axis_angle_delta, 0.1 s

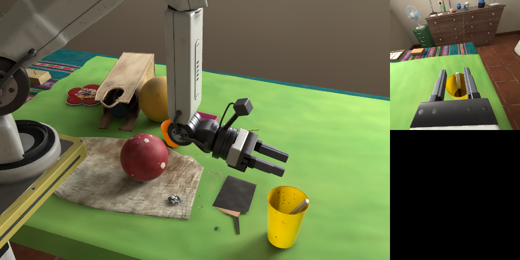R 327 -388 194, 0 -98 -21, -100 0 0, 33. Camera -277 -435 660, 78 28 -56, 33 -94 0

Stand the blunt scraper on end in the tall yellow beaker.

position: 0.0 0.4 1.5; rotation: -0.89 0.31 -0.34 0.2; gripper: 5.9
